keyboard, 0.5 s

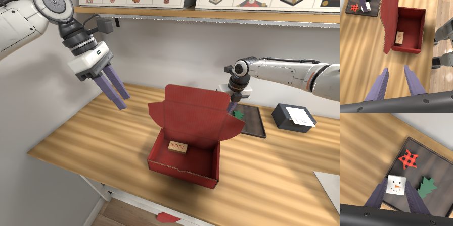R 263 449 505, -2 98 18, 100 0 8, 49. L -152 264 355, 34 94 0, 0 0 -100, 44. Base. Head 0 42. Camera 494, 0 67 74, 100 0 0

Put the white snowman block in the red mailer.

R> d62 r31 s86 e3 x9
